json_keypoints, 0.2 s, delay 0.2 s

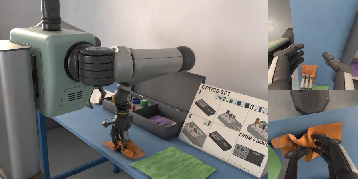R 344 -39 22, -1 1 -100, 14 99 1, 1, tips 0 -7 142, 23 8 145, 0 11 146, -23 8 145. L 386 222 136, -1 0 -100, 100 -8 -1, 52, tips 0 36 145, 23 -34 147, 0 -34 147, -23 -34 147. Base. Camera -415 -899 647, 66 69 -30, 72 -69 2
{"right": {"points": [344.8, -40.2, 141.6, 342.5, -49.4, 21.5, 345.4, -28.7, 21.7], "thumb": [0.0, -7.2, 141.9], "index": [23.0, 7.8, 144.8], "middle": [0.0, 11.4, 146.3], "ring": [-23.0, 7.7, 145.2]}, "left": {"points": [387.1, 222.7, 256.1, 422.5, 219.4, 135.9, 350.2, 225.1, 136.3], "thumb": [0.0, 35.8, 145.1], "index": [23.0, -34.1, 146.6], "middle": [0.0, -34.4, 146.9], "ring": [-23.0, -34.0, 146.9]}, "base": [0.0, 0.0, 0.000]}

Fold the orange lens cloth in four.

{"right": {"points": [345.0, -40.3, 170.0, 342.8, -49.0, 49.9, 345.6, -29.2, 50.1], "thumb": [0.0, -2.2, 139.8], "index": [23.0, 5.9, 144.0], "middle": [0.0, 5.4, 144.2], "ring": [-23.0, 6.1, 144.7]}, "left": {"points": [387.1, 222.8, 256.1, 422.6, 219.5, 135.9, 350.1, 225.2, 136.3], "thumb": [0.0, 35.8, 145.2], "index": [23.0, -34.4, 146.6], "middle": [0.0, -34.7, 147.0], "ring": [-23.0, -34.2, 146.9]}, "base": [0.0, 0.2, 0.000]}
